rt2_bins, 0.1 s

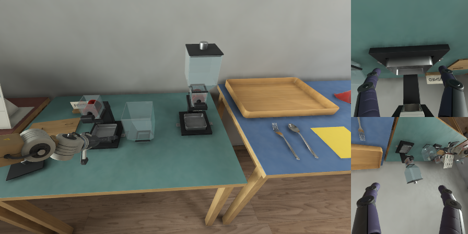R 338 -439 441, 69 56 -46, -47 83 31, 126, tips 0 -74 146, 0 74 147. L 591 324 47, 73 0 -68, 0 100 1, 126, tips 0 74 146, 0 -73 147. Base. Camera 108 -6 589, 75 -4 -66, -6 -100 0

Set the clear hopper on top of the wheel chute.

0 128 128 128 128 128 128 0 128 128 128 128 128 128 115 130 137 128 128 128 0 128 128 128 128 128 128 128 128 128
